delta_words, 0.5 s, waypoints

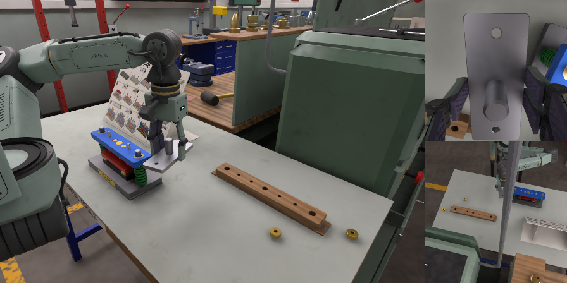R -101 335 576, 0 100 0, -90 0 43, 58. Base. Camera 485, 1 47 88, 100 -2 0

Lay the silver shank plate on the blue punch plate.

R left 53 up 23 away 69 ccw 38 close 10
